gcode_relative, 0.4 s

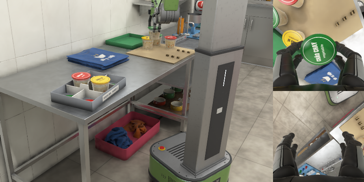R 297 -511 209, 0 0 -100, 40 91 0, 126, tips 18 -74 147, 18 74 147, -18 74 147, -18 -74 147. L 501 -56 184, 0 -1 -100, -94 35 -1, 76, tips 19 48 147, 18 -44 147, -18 -43 147, -18 44 146. Base. Camera -1074 1273 610, 73 -55 -40, -59 -81 2

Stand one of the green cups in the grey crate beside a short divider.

T1 G91 G1 X-0.1 Y0.5 Z0.3
T2 G91 G1 X-10.4 Y113.7 Z0.8 A0.0 B-0.3 C0.6 S60.9
